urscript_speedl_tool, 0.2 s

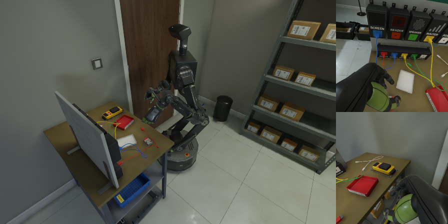R -154 788 1194, -29 71 -64, -91 0 41, 19, tips 15 23 124, 15 71 125, 6 43 74, -10 41 66, -21 39 59. L -128 660 811, -45 75 49, 44 -30 85, 18, tips 15 -24 124, 15 -70 126, 6 -44 74, -10 -41 66, -22 -39 60. Base. Camera 909, 2 60 80, 100 -3 0

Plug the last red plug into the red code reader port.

speedl(in_tool([0.000, 0.000, 0.000, 0.00, 0.00, 0.00]), a=5) # right
rq_move(206) # right
set_thumb([0.000, 0.000, 0.000]) # right
set_index([0.000, 0.000, 0.000]) # right
set_middle([0.000, 0.000, 0.000]) # right
set_ring([0.000, 0.000, 0.000]) # right
set_little([0.000, 0.000, 0.000]) # right
speedl(in_tool([-0.031, 0.088, 0.148, 0.03, -0.10, 0.66]), a=5) # left
rq_move(206) # left
set_thumb([0.000, 0.000, 0.000]) # left
set_index([0.000, 0.000, 0.000]) # left
set_middle([0.000, 0.000, 0.000]) # left
set_ring([0.000, 0.000, 0.000]) # left
set_little([0.000, 0.000, 0.000]) # left
set_base([0.000, 0.000, 0.00])
